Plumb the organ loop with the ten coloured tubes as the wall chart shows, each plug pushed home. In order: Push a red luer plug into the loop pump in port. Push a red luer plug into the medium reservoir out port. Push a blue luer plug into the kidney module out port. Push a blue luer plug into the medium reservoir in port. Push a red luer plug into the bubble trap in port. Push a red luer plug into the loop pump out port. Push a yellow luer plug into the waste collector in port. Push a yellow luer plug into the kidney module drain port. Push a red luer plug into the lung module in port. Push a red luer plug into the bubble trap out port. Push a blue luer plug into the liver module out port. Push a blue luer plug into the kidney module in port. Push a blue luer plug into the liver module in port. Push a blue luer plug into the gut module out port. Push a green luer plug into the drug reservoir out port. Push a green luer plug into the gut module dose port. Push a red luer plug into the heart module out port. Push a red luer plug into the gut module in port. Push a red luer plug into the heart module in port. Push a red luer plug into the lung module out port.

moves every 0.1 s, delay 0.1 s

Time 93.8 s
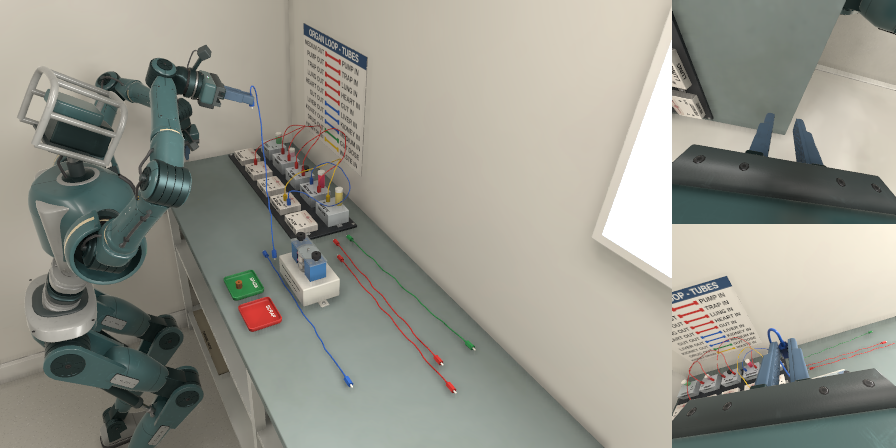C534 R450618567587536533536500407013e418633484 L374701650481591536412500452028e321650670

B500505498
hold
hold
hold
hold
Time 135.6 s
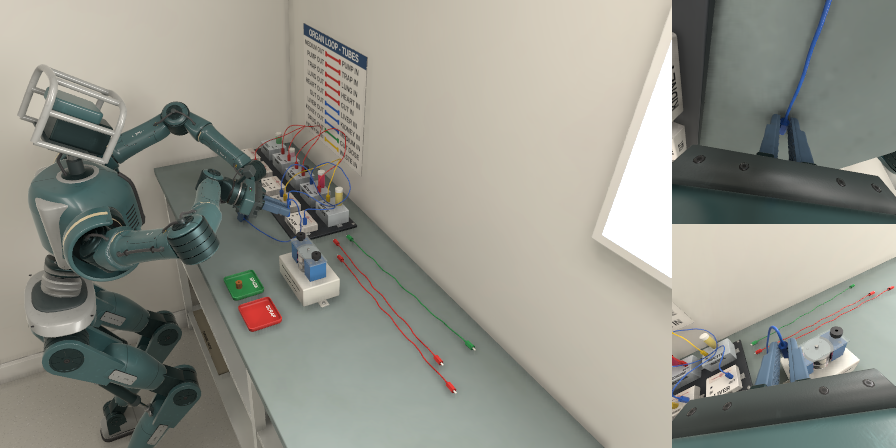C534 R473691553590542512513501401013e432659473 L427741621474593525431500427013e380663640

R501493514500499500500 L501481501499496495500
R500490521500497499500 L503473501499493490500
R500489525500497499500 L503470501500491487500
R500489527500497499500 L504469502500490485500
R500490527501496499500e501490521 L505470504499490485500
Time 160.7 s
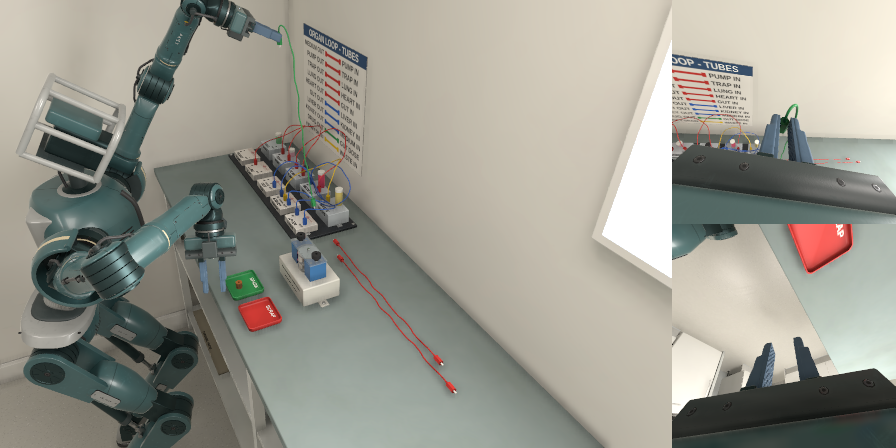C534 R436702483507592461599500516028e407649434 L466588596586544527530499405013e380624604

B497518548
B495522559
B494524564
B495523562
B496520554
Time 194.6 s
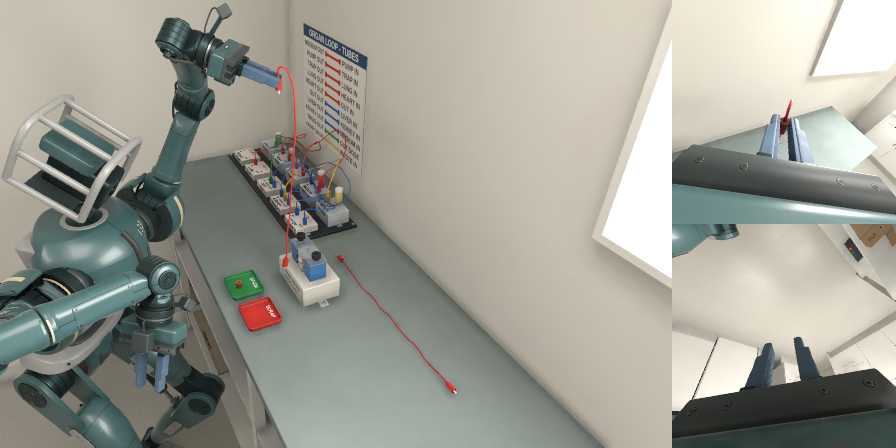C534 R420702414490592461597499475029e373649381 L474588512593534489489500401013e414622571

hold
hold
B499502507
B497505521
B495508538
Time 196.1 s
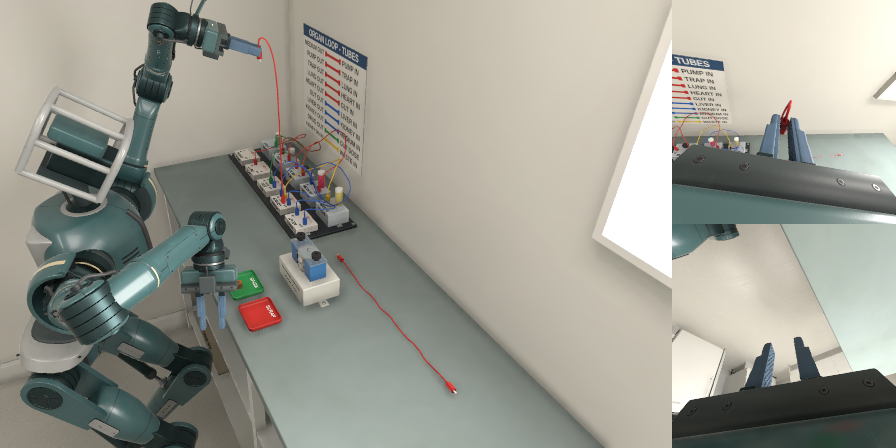C534 R441702454505592460599500510029e409649407 L457588565591534523524499403013e380622599

B498508537
B497512551
B496514561
B496515566
B496515565
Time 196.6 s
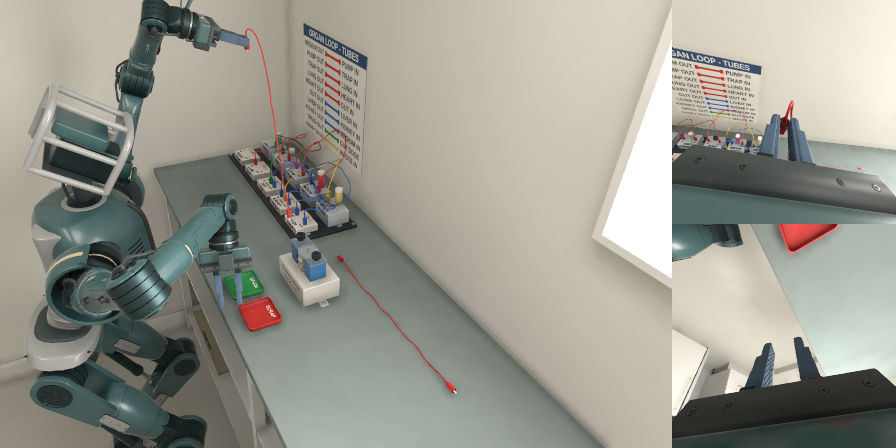C534 R448702476511592462596500528029e422649421 L445588588586534538541499409013e366622607

B497514559
B497511549
B498508535
B499504518
B500502509
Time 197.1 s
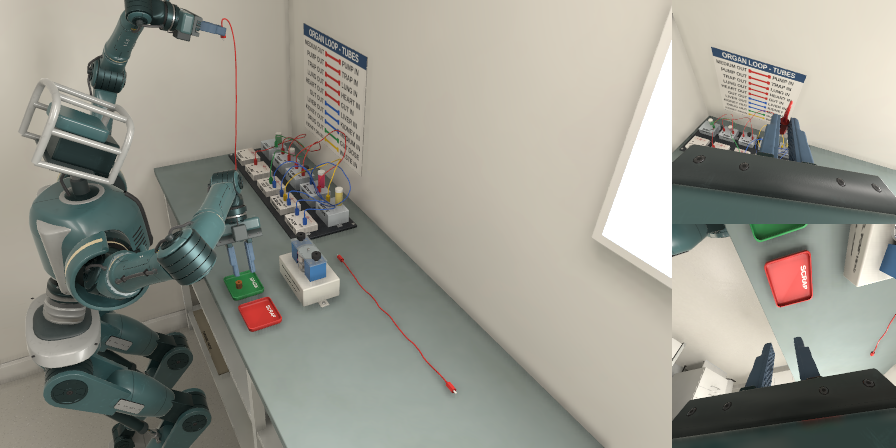C534 R451702501518592464589500545029e437649444 L426588610577534553557499418013e343622615

B501503516
B501508533
B501512549
B502515560
B502516565
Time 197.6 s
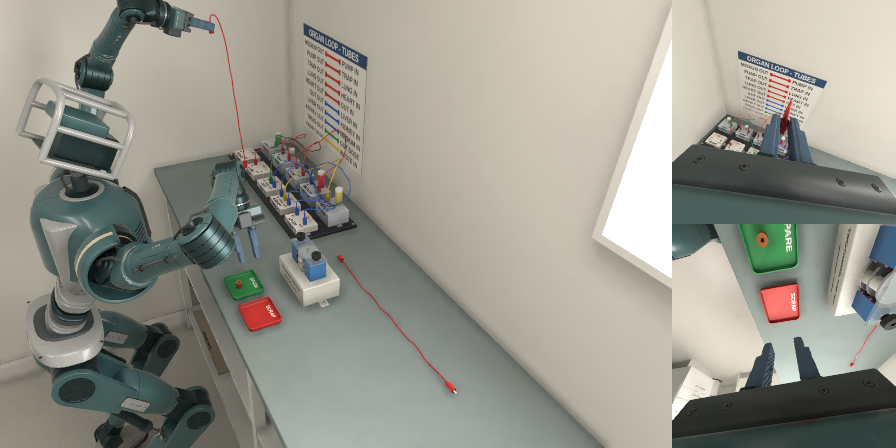C534 R451702517522592467583499555029e443649457 L414588623570534562567499425013e333622617

B501516565
B501514560
B501512550
B501508536
B501504520
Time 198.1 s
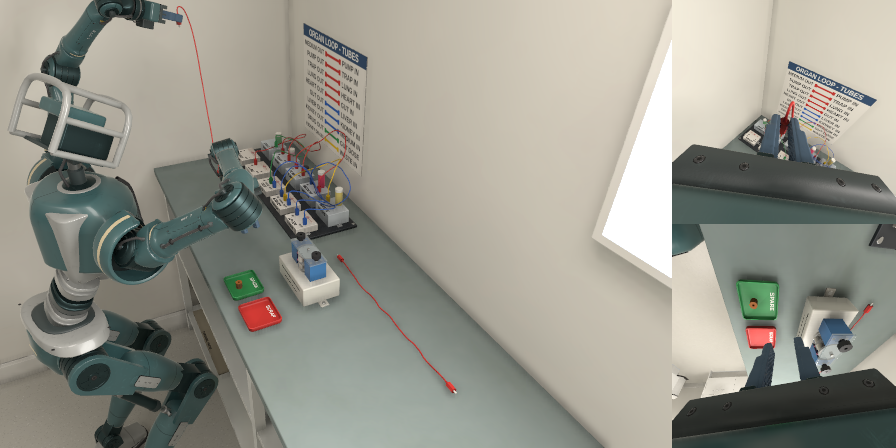C534 R447702548529592472569500572029e452649489 L388588644555534576581499442013e309622620

hold
hold
hold
hold
hold
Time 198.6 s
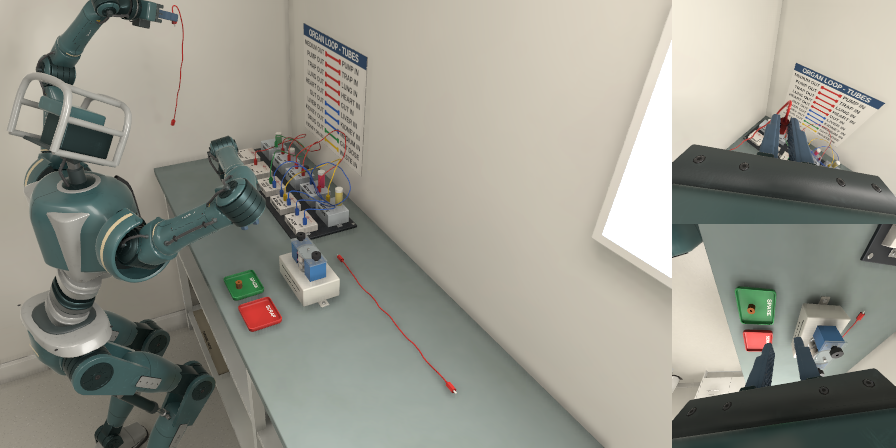C534 R447702551530592473568500574029e453649494 L385588645553534577582500443013e305622619

hold
hold
hold
hold
hold
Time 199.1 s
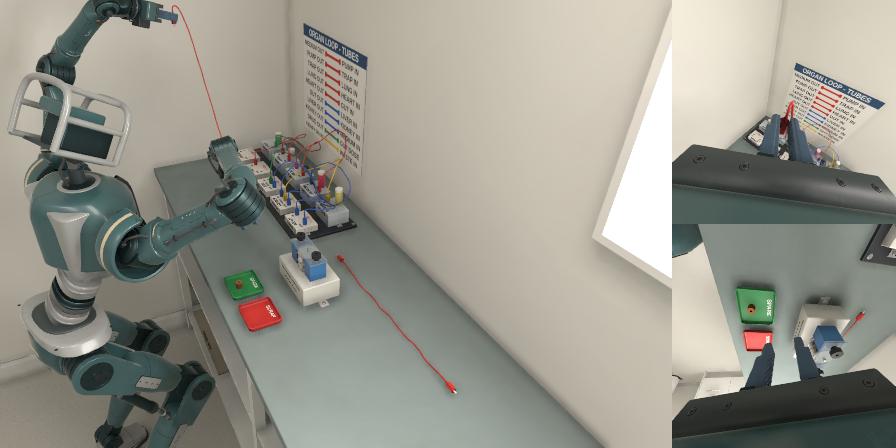C534 R447702551530592473568499574029e453649494 L385588645553534577582500443013e305622619

hold
hold
hold
hold
hold
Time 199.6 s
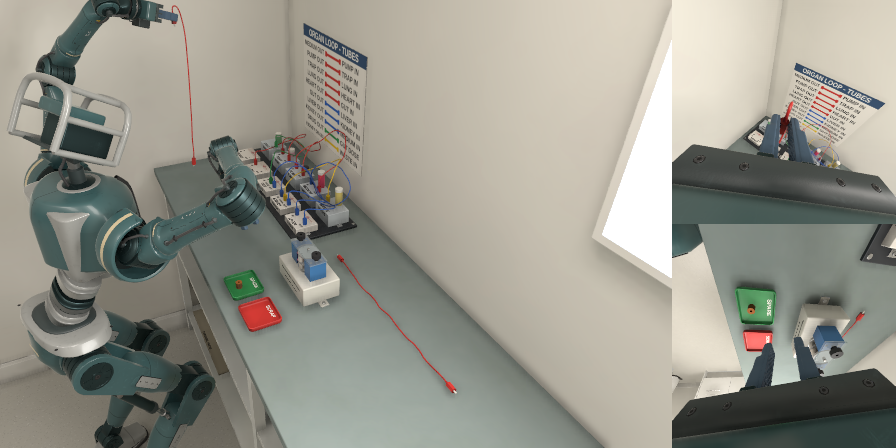C534 R447702551530592473568499574029e453649494 L385588645553534577582500443013e305622619

hold
hold
hold
hold
hold
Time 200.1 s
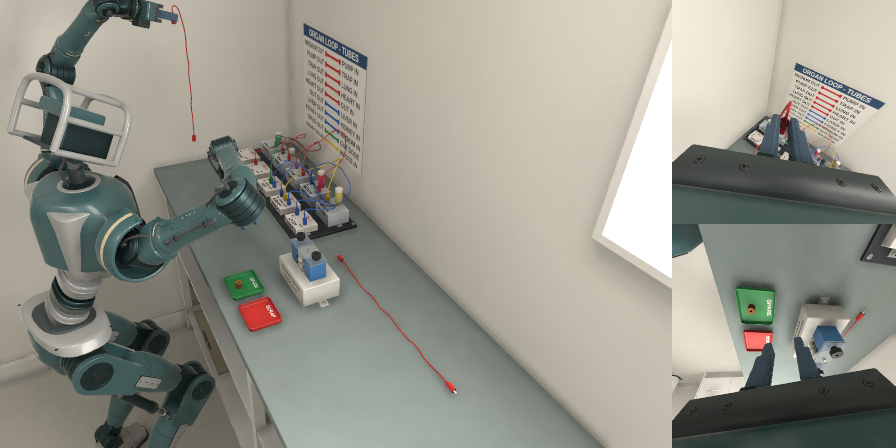C534 R447702551530592473568499574029e453649494 L385588645553534577582500443013e305622619

hold
hold
L504501495500501500500
L508503489500503500500
L512505483500505500500
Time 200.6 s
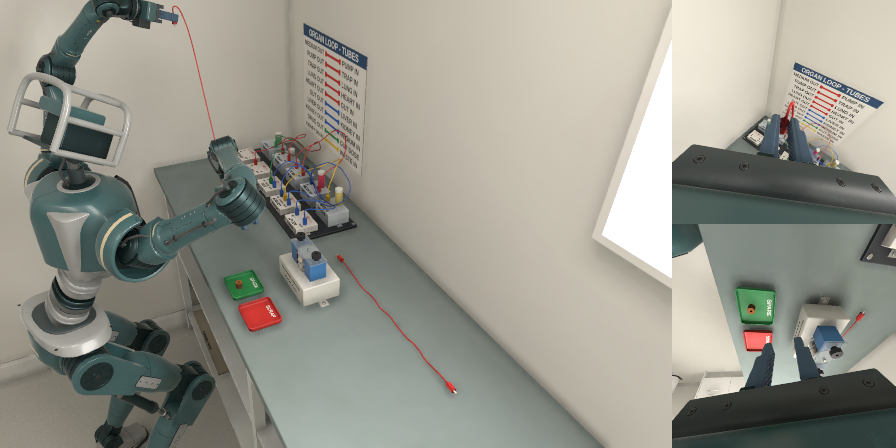C534 R447702551530592473568499574029e453649494 L386588643554534577582500442013e305622619

L515506478500506500500
L520507472500507500500
L524509467499509501500
L528511461499510501500
L530512456500511500500
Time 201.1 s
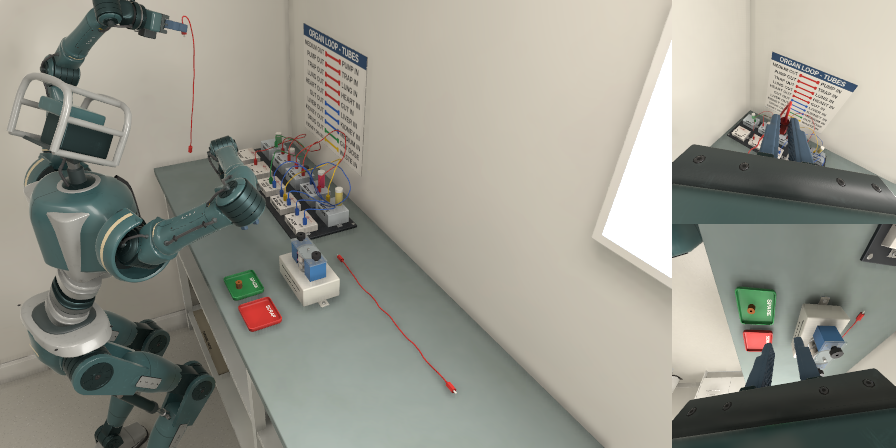C534 R447702551530592473568499574029e453649494 L397592629564535568573500432013e309621618

L532512454500511500500
L532512454499510500500
L531513454499509500500
L531513454500509500500
L531513455500508501500e521498479
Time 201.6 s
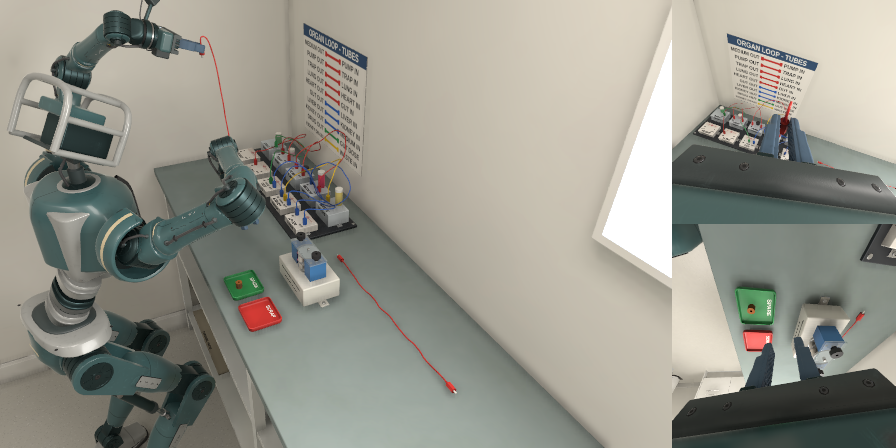C534 R447702551530592473568499574029e453649494 L414599604576535555559500419013e320620611

L531514455500508501500
L530515455500508500500
L530517456500507500500
L530520458500506500500
L528526461499505500500
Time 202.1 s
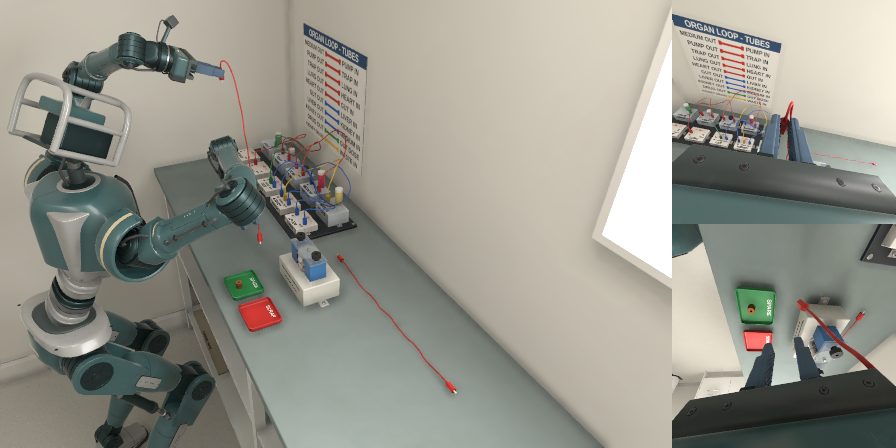C534 R447702551530592473568500574029e453649494 L432608579582536544547500412013e333620599

L522535473499505500500
L515544488500505500500
L505546508500504500500
L497545524500503501500
L491542533499503501500
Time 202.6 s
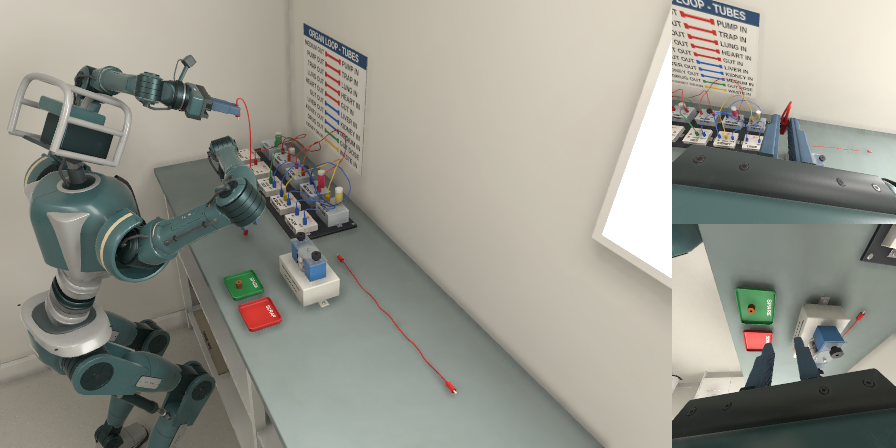C534 R447702551530592473568499574029e453649494 L440629573585536537540500408013e340623600

L489539538499502501500
L488536540
L488534541500500501500e481511534
L488533542500500501500e480512532
L487531542e480515532
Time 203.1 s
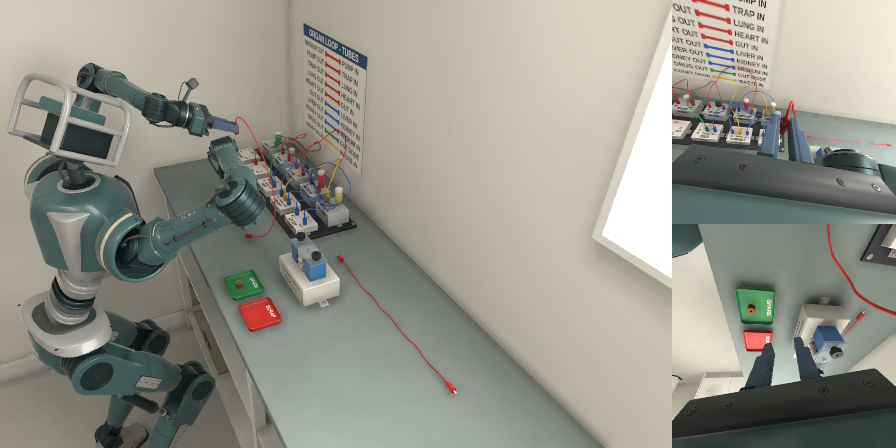C534 R447703551530592473568499574029e453649494 L434649594586537535538500407013e331629622

L487531543500499501500e480517531
R500500502 L486530544500498502500e480518529
R498502513500503500500 L486529545500498501500e479519527
R495505526500505500500 L486529545500497501500e478520525
R494507534500506500500 L486529546499497501500e479521523
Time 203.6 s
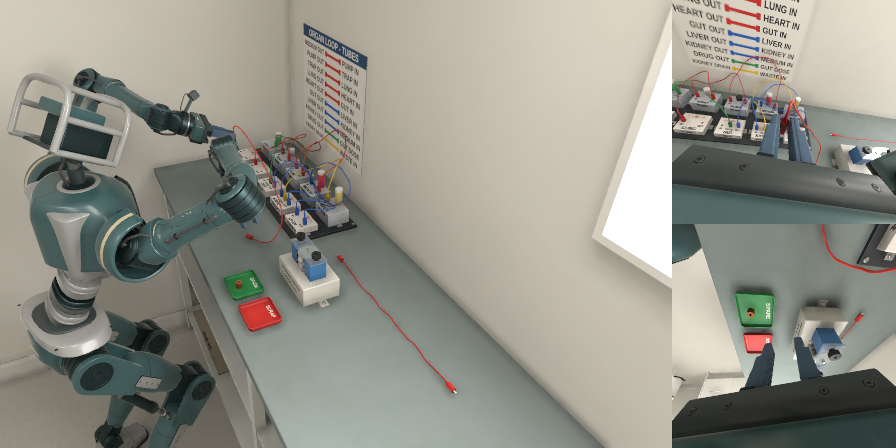C534 R446703555529592472570499572029e453649497 L427666618585538537540500408013e319638639

R494507535501506501500 L486529546499496501500e478522521
R493507535501507501500 L486528546500495500500e479522518
R493507535501507500500 L486527546500495500500e479522516
R494506536501506500500 L485527547500495501500e480522515
R493506536501506501500 L485527547500494501500e481522513
